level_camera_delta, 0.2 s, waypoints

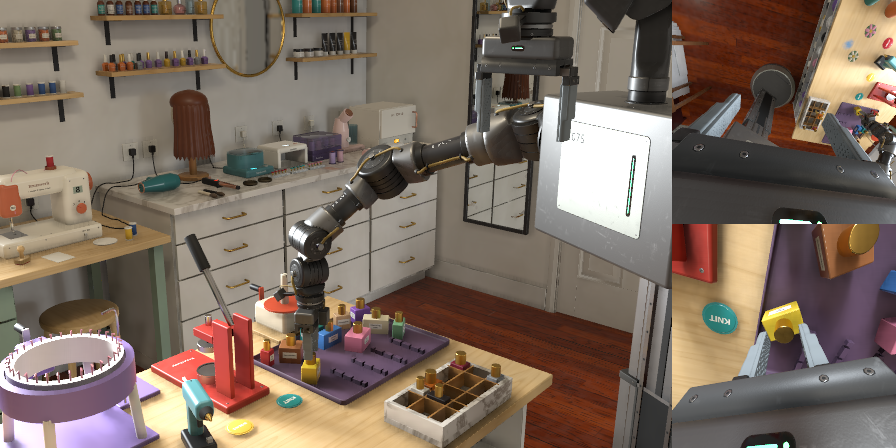R -66 799 1615, 0 100 0, 25 0 97, 40. L 253 157 989, 0 100 0, -74 0 68, 110. Base. Camera 881, 0 28 96, 100 1 0

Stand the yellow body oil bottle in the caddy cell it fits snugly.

R500519500500500500500 L500500500 B500500500
